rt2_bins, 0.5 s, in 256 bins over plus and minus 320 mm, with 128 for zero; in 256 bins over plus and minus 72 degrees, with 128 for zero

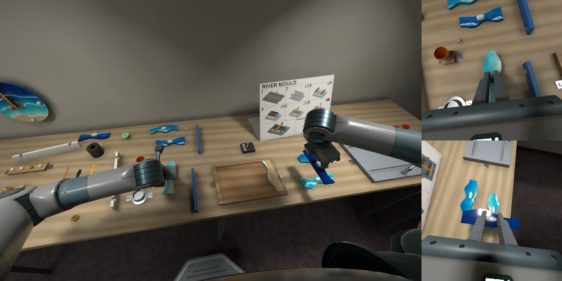R 422 -502 149, 0 -50 -86, -100 0 0, 28. L 523 112 52, 49 -4 -87, -8 -100 0, 12. Base. Camera 132 -14 700, 65 -10 -76, -16 -99 0

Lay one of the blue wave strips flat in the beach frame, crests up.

0 128 128 128 128 128 128 252 144 110 158 127 128 116 254 128 128 128
